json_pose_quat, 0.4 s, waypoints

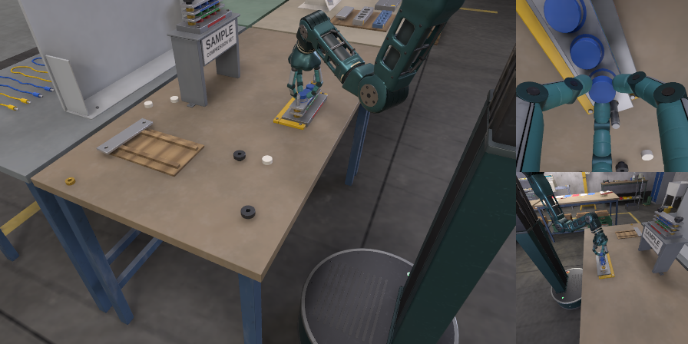R 410 -227 883, 0 0 -100, -59 81 0, 24, tips 0 -21 152, 18 11 152, -17 10 152. Base. Camera 62 763 1442, 35 -68 -65, -89 -45 -2
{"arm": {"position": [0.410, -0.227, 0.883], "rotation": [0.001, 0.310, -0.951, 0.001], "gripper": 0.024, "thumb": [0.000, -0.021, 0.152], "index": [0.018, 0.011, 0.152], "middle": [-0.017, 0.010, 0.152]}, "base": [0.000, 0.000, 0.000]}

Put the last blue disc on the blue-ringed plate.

{"arm": {"position": [0.410, -0.227, 0.875], "rotation": [0.000, 0.312, -0.950, 0.001], "gripper": 0.010, "thumb": [0.000, -0.021, 0.151], "index": [0.018, 0.010, 0.151], "middle": [-0.016, 0.009, 0.152]}}
